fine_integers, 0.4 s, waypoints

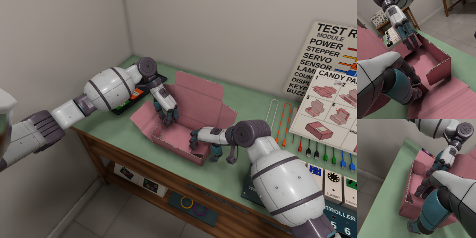R 634 -34 857, 3 9 -100, 22 97 9, 70, tips 22 19 153, 31 105 154, 5 113 154. L 720 193 848, -4 -2 -100, 13 99 -2, 0, tips 21 -49 152, 32 -66 154, 6 -66 153. Base. Camera 151 -163 1558, 62 31 -72, 46 -89 1
63393,-3430,85748,3540,30957,1398,6965,2153,1893,15315,3094,10486,15402,541,11309,15380,71963,19283,84821,-1956,-30978,315,0,2143,-4946,15209,3221,-6600,15419,634,-6646,15321,0,0,0

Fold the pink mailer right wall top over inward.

64413,-4370,83514,1262,31450,255,5597,2132,1852,15315,2971,9544,15430,552,10852,15441,72075,19286,83905,-1985,-30772,160,0,2659,-8309,13587,2859,-4349,14323,679,-5572,14842,2,-18,1
